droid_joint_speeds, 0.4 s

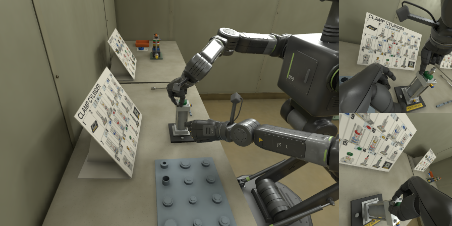R joints 100 -7 -100 54 69 -107 96, 566 -12 168, -18 -18 -97, 70 -71 0, 4, tips 15 34 125, 16 60 125, 6 45 65, -10 42 58, -22 41 52. L joints 86 60 -101 109 73 -10 78, 509 115 145, -1 -85 -53, -100 1 0, 40, tips 15 -9 124, 15 -85 125, 7 -44 74, -10 -41 66, -21 -39 60. Torso joints 272. Base. Camera 682 778 614, -9 -85 -53, -100 9 2

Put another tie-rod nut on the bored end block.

[0.00, 0.00, 0.00, 0.00, 0.00, 0.00, 0.00, 0.92, 0.000, -0.003, -0.003, 0.000, 0.000, 0.000, 0.000, -0.001, 0.012, 0.000, -0.008, 0.011, 0.000, -0.007, 0.010, 0.00, 0.00, 0.00, 0.00, 0.00, 0.00, 0.00, 0.58, 0.000, 0.000, 0.000, 0.000, 0.000, 0.000, 0.000, 0.000, 0.000, 0.000, 0.000, 0.000, 0.000, 0.000, 0.000, 0.000, 0.000, 0.000, 0.000]
